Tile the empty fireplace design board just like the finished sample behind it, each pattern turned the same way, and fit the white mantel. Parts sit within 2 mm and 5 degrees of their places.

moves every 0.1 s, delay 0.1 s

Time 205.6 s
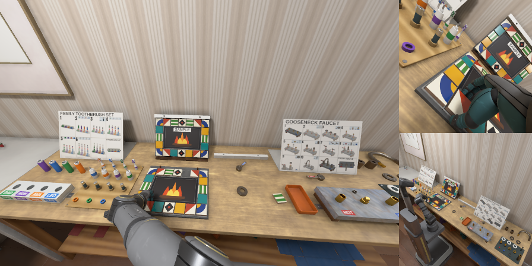C533 R447644331501600501507499600047t513509605i518568605m504569605e505563263

hold
R501495500
R503483501
R509471505
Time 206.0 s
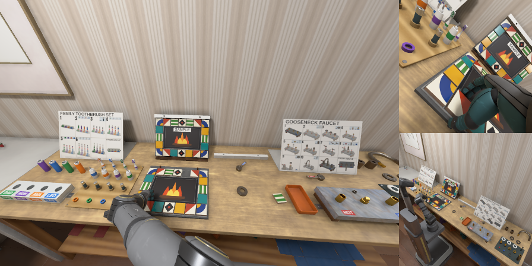C533 R447642331501600501507499600053t513506605i518572605m504572605e506562263

R523464514500499500500
R539467523
R551476530500499500500
R557485533500498500500
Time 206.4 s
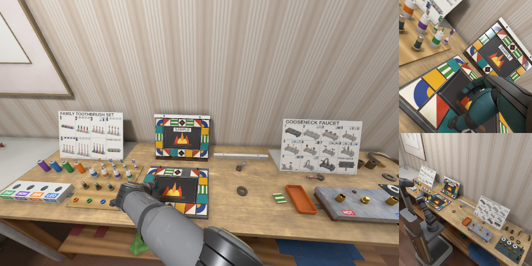C533 R458631338501600501506499600053t513506605i518572605m504572605e516556264

R559493534
R560496534500498500500
R560498534500498500500
R561499534500498500500
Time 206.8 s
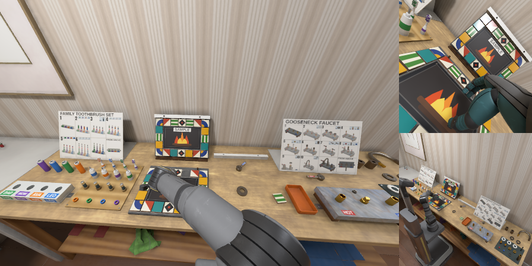C533 R476629348501600501503499600053t513506605i518572605m504572605e524552267

R561500534500498500500
R561500534500498500500
R561499531501498500500
R563499528501498500500
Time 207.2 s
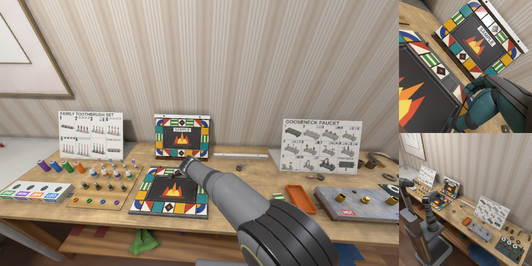C534 R497629360501600501500499600053t513506605i518572605m504572605e532550270

R565499521501498500500
R567499515500498500500
R568499507500498500500
R569499500500498500500
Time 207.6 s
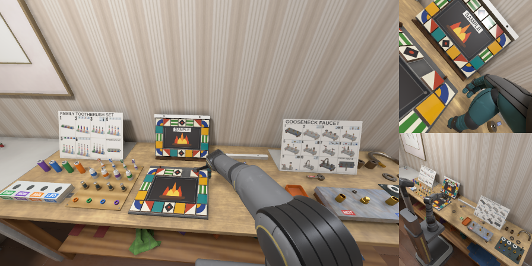C534 R522629367500600502498498600053t513506605i518572605m504572605e540549271

R568500492500497500500
R567500485
R566500480500497499500
R565500476
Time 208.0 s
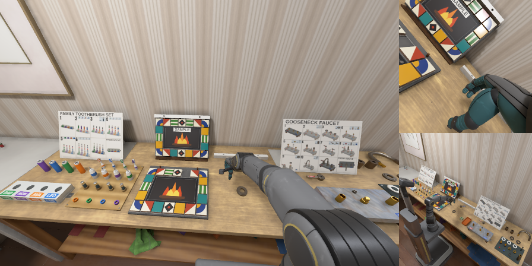C534 R543629364500600502495498600053t513506605i518572605m504572605e546548268

R564500475500498499500e525500479
R563500474500498500500
R563501474500497500500
R564501475499497500500
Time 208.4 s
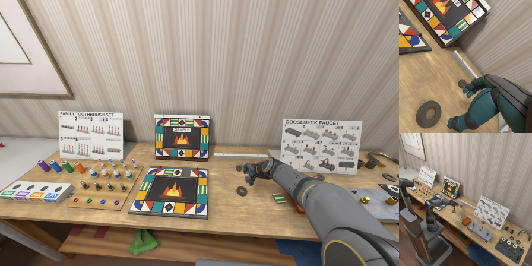C533 R565629356500600502493498600053t513506605i518572605m504572605e555548260

R563503475
R562506476499498499500
R557512477
R549517481500499499500
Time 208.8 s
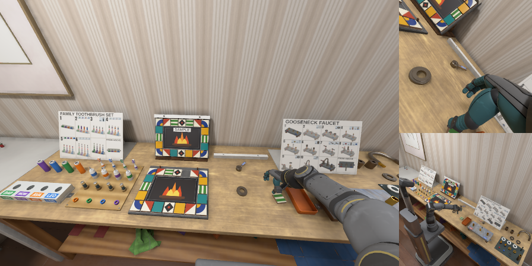C533 R590631346500600502489498599053t513506605i518572605m504572605e565550256

R534522487
R519522492
R508515497
R502507499
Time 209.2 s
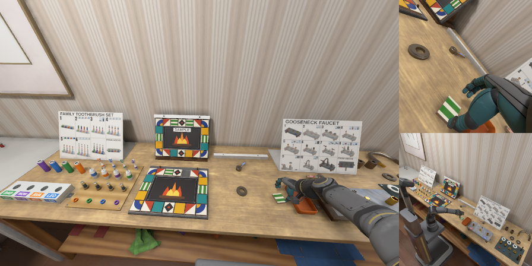C533 R599637342500600502489498599053t513506605i518572605m504572605e572553255

hold
hold
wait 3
R499500501
hold
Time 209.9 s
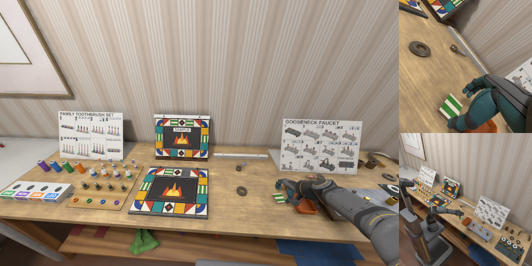C533 R599638342500600502489498599053t513506605i518572605m504572605e574554255

hold
hold
R500507502
R500513502499499501500
R500518502
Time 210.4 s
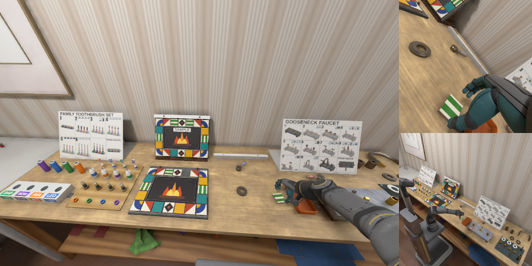C533 R599639342500600502489498599053t513506605i518572605m504572605e574554255

R501517501
R500514501
R500510500t500502500i500497500m500497500
R500507501t500508500i500495500m500495500
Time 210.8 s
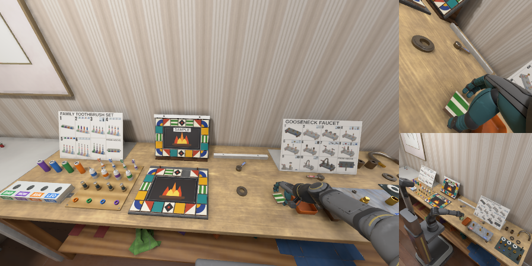C533 R599645343499600501488499599053t513506605i518572605m504572605e579556256

Rt500510500m500495500
Rt500504500i500495500m500495500
Rt500503500i500495500m500495500
R500500500i500498500m500499500
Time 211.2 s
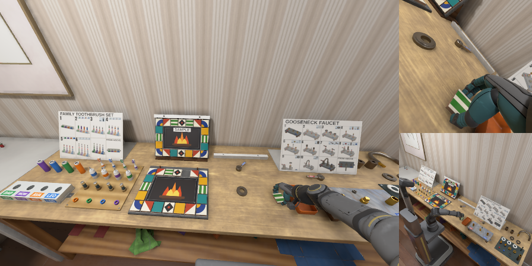C533 R599646343499600501488499599042t513512605i518567605m504567606e580557256

Rt501511498i499495499m500498499
Rt501518497i499491499m500496499
R500498500t501519496i499490498
R500487501t501518496i500487498m500493498
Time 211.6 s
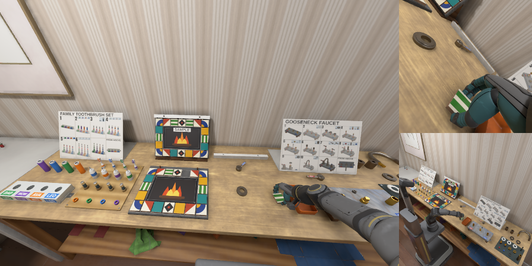C533 R599646343500600501488499599039t513515604i517566605m504567605e580557256

R497473502m500492498
R487462505500501500500
R473459509
R457467513500502500500
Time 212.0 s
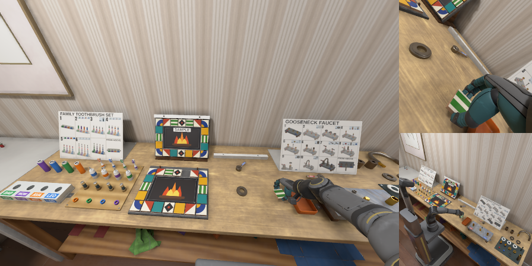C533 R595635344500600502489498599039t513514604i518566605m503566605e570552256

R447479517500502500500
R441490518500502500500
R438495520500502501500
R437498520500502501500
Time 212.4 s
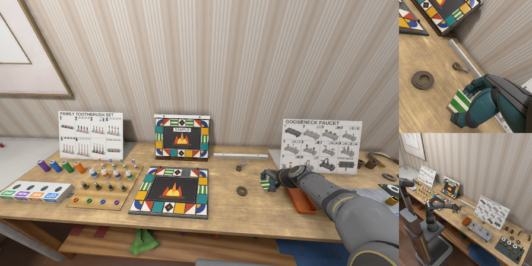C533 R576629350500600501492499600039t513514604i518565605m503566605e558549257

R437499520500502501500
R437499520501502500500
R437499519501503500500
R437499519
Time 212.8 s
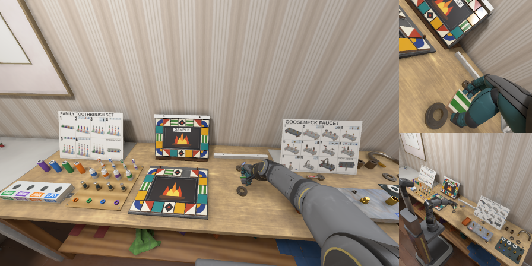C533 R556629356500600501495499600039t513514604i518565605m503566605e554548259

R437499520500503501500
R438500520500503501500
R438500520500503501500
R438500519501503501500
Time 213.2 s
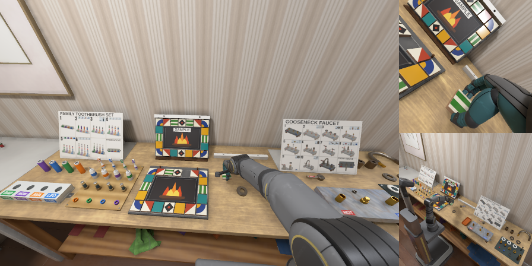C534 R534629363501600501498499600039t513514604i518565605m503566605e547548265

R438500519501503501500
R438500519501503501500
R438500519500503501500
R439503519500503501500
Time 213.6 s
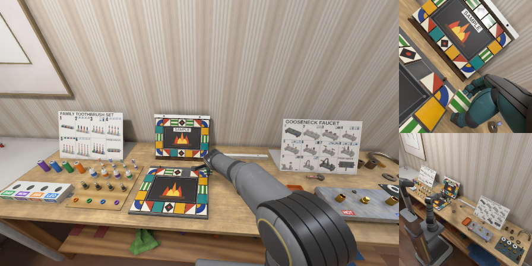C534 R510629370501600502502498600039t513514604i518565605m503566605e537551276

R440506519
R446512518501502500500e464519522
R454517515
R469520510
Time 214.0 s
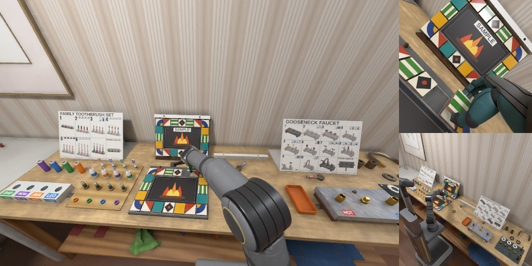C534 R490633376501600502505498600039t513514604i518565605m503566605e525557284

R483520506
R494514503
R498507501
hold
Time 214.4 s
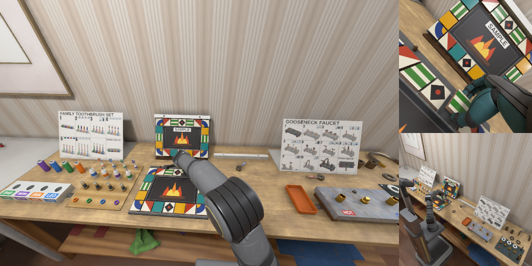C534 R485639377501600502505498600039t513514604i518565605m503566605e521560287

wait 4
R502499500
hold
R502499500
hold
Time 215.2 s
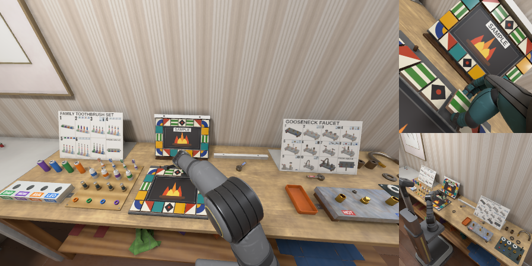C534 R485639377500600502505498600039t513514604i518565605m503566605e521560287

hold
R501503498499500500500
R501507496
R500510496
R500510498
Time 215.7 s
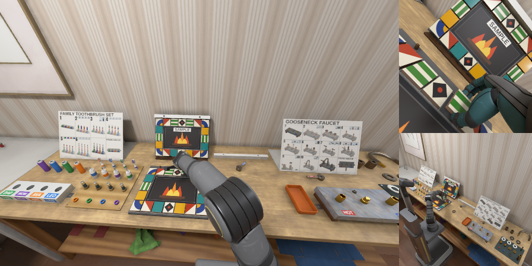C534 R486640377500600501505499600039t513514604i518565605m503566605e521560287

R500508499
R501506500
hold
R502502500t500514497i500491498m500495499
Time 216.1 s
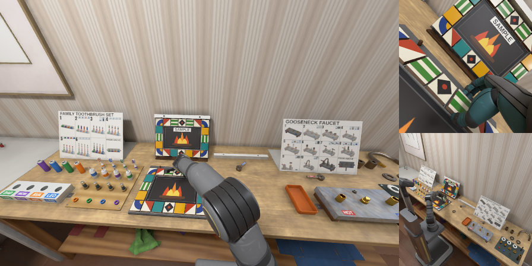C534 R485643376500600501505499600039t513514604i518565605m503566605e519561287

R501502500t500505500i500497500m500498500
Rt500499500i500501500m500501500
Rt500499500i500501500m500501500
Rt500498500i500502500m500502500
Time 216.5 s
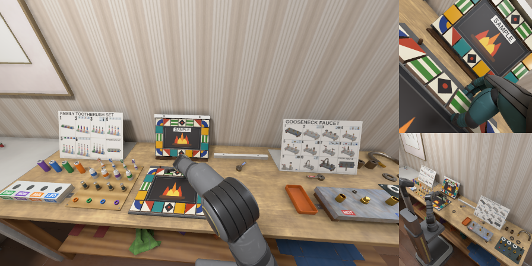C534 R485644376501600501505499600042t513513604i518567605m503567605e519561287

R501500500t500498500i500502500m500502500
Rt500494500i500505500m500506500
Rm500505500
Ri500503500m500502500
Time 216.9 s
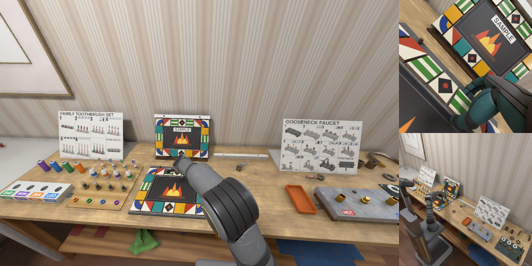C534 R485644376501600501505499600049t512509604i518571605m503571605e519561287

Rt500502500i500499500m500499500
R502490501t500506500i500493500m500493500
R504477502i500490500m500490500
R517466507t500505500i500495500m500495500
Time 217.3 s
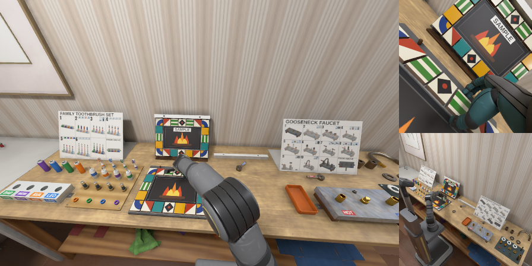C534 R486641376501600501505499600043t512511604i518566605m503567605e520560287

R532464513t500504500i500495500m500495500
R548470519t500504500
R557480523t500501500i500498500m500499500
R561489525499500501500t500506499i500495499m500497499
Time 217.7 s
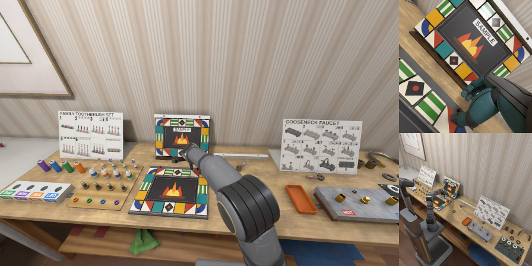C534 R499630382500600501505499600035t513515605i518562605m503563605e529557287

R563495526t500502500i499500500m500499500
R564498526t500501500i500501500
R564500525
R564500525
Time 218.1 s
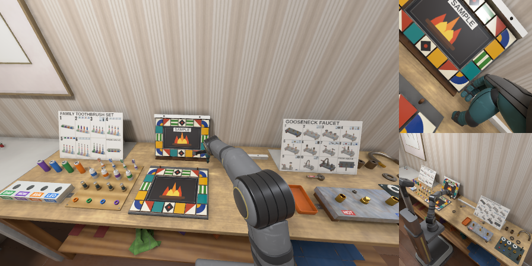C534 R521629391499600500505500600032t513517604i518562605m503562605e537557292

R563500526
R563500526500499500500
R563501526
R564502525
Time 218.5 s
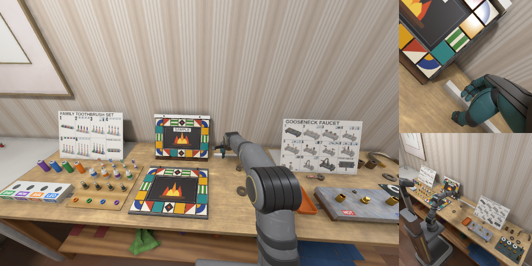C534 R540629399499600500504500600032t513517604i518562605m503562605e543560297

R563505525500500500500
R559509523
R553515521
R539519516
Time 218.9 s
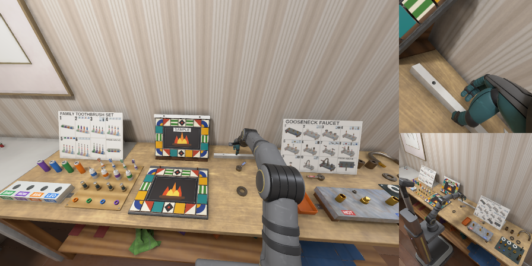C534 R564632409499600500504500600032t513517604i518562605m503562605e555569307

R524522510
R511517504
R504510501
hold
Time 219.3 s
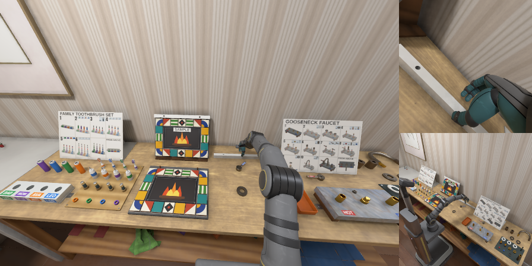C534 R570638412499600500504500600032t513517604i518562605m503562605e559574310

hold
hold
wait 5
R499502501
R498505501500499499500
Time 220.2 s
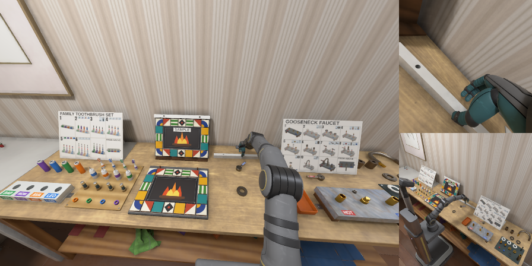C534 R570639412499600500504500600032t513517604i518562605m503562605e559574310

R498509501
R499510500
R500509500
R501507500t500502500i500497500m500497500
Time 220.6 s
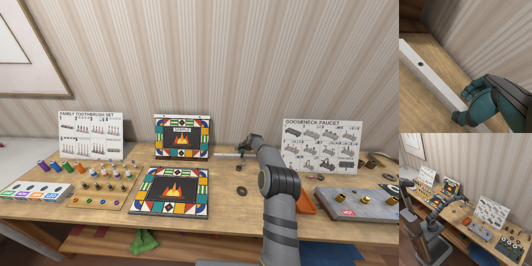C534 R569642412500600500503500600032t513517604i518562605m503562605e559575311

R501505500t500508500i500492500m500491500
Rt500511500i500488500m500488500
R500501500t500504500i500495500m500497500
Rt500503499i500498499m500499499
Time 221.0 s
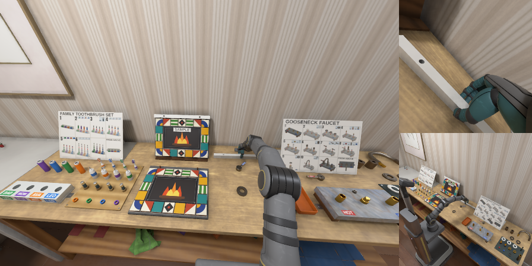C534 R570644412500600500503500600018t513524605i518554606m503554606e559576311

Rt501507497i499498498m500499498
Rt501508498i499497499
Rt501508498i500495499m500497499
hold
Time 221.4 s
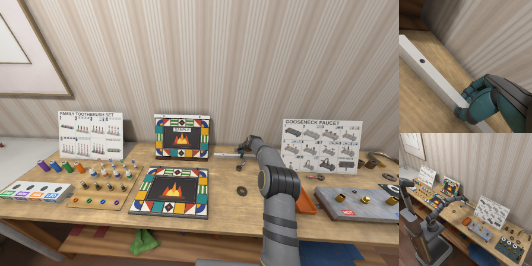C534 R569644412500600500503500600016t513525604i518554605m503554605e559576311

Rm500496499
R501497500
R500485500
R500470499
R497453494
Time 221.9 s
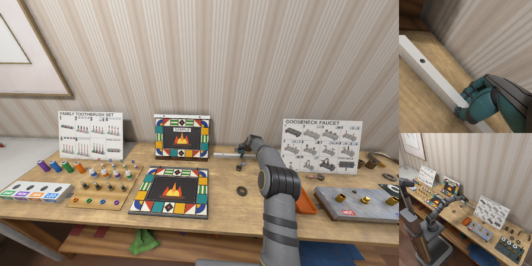C534 R570641412500600500503500600016t513525604i518554605m503554605e558575310

R495444487
R489445474
R483454461
R474470451
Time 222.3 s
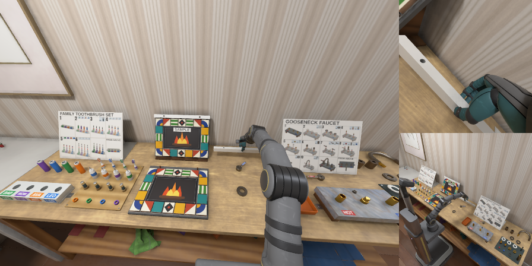C534 R567623406500600500503500600016t513525604i518554605m503554605e556564301

R467485447
R456495452499500500500
R447499461
R438500475
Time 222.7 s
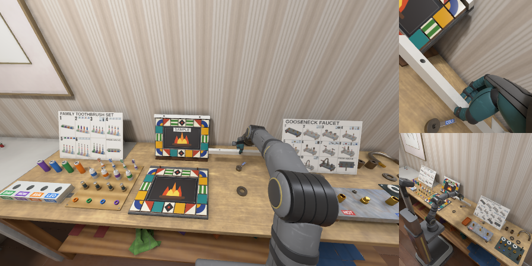C534 R555617389501600501504499600016t513525604i518554605m503554605e549553285

R434500485
R432500494
R431500499
R431500503t499507498
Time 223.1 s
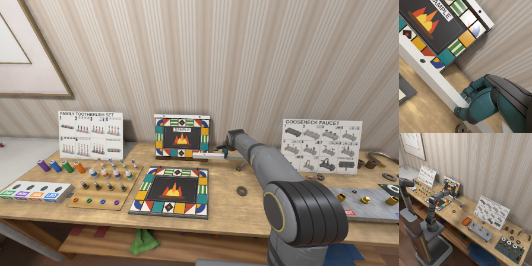C534 R532618384501600500504500600016t513525604i518554605m503554605e543552282

R431500504
R432500505
R432499505
R432499505
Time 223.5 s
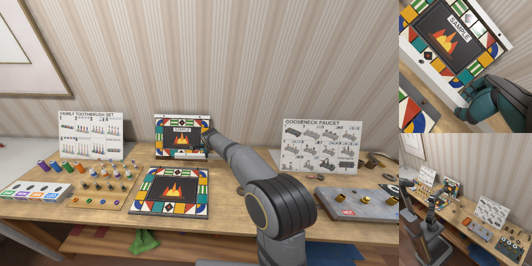C534 R510618385501600500504500600016t512525604i518553605m503554605e538554286

R432500505
R434505504
R439512504
R455527502500500501500
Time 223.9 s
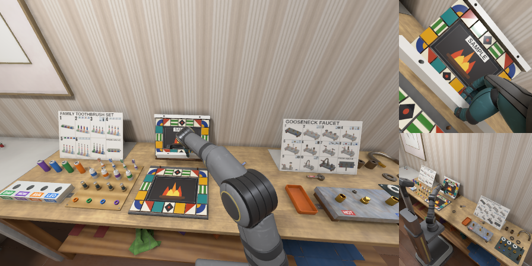C534 R486618386501600500504500600016t512525604i518553605m503554605e528561293

R473539502
R489541501
R497534500
R500520499
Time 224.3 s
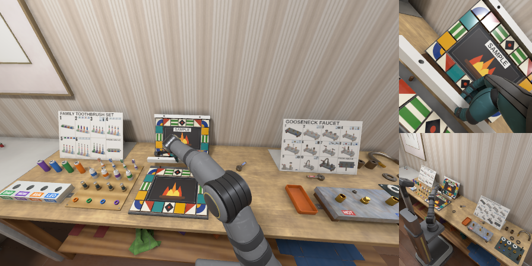C534 R474631387500600499504501600016t512525604i518553605m503554605e520568298

hold
R501501500
hold
hold
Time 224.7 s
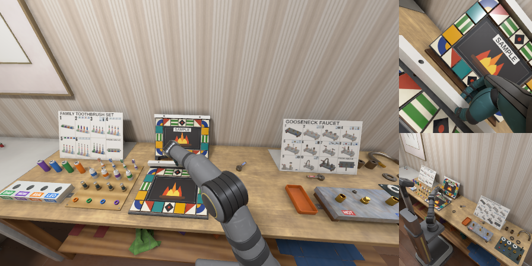C534 R473635387500600500504500600016t512525604i518553605m503554605e519569298

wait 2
R502499500
R502499500500501500500
hold
Rt501508498
hold
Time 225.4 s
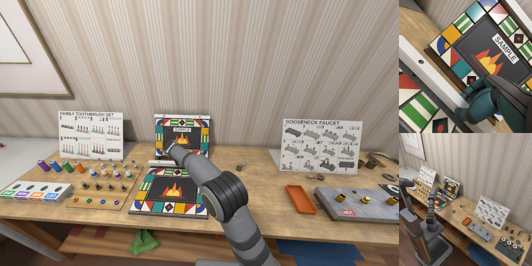C534 R474635387500600500505500600016t512525604i518553605m503554605e519569298

hold
R501502500500501500500
R502504499
R502505499501501500500
